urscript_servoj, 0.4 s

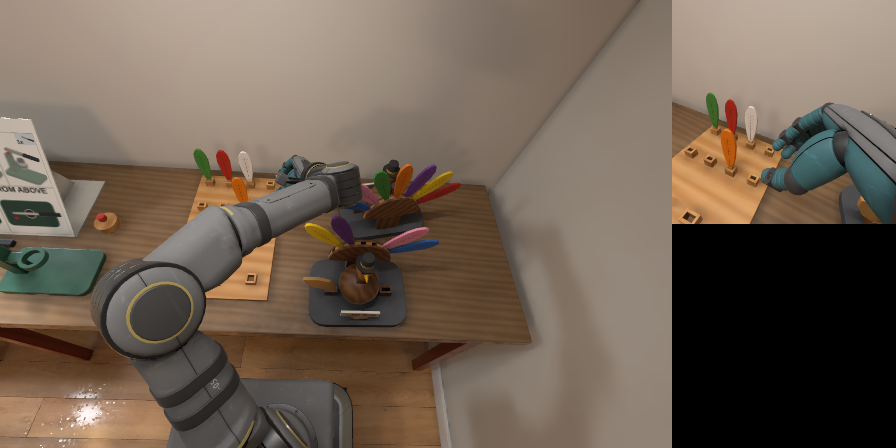R joints 133 -42 101 105 98 73 -50, 545 30 232, 2 60 -80, 100 -1 2, 22, tips 12 22 105, 18 56 106, 4 57 105. Torso joints 575. Base. Camera 108 -62 770, 53 -5 -85, 1 -100 6
servoj([2.3218, -0.7314, 1.7551, 1.8374, 1.7056, 1.2805, -0.8773])
rq_move(187)
set_thumb([0.012, 0.022, 0.105])
set_index([0.018, 0.056, 0.106])
set_middle([0.004, 0.057, 0.105])
set_torso([0.575])
set_base([0.000, 0.000, 0.0000])

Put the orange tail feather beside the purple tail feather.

servoj([2.3965, -0.8895, 1.9918, 1.6335, 1.9031, 1.1722, -0.7373])
rq_move(188)
set_middle([0.004, 0.056, 0.105])
set_base([0.000, 0.000, 0.0001])
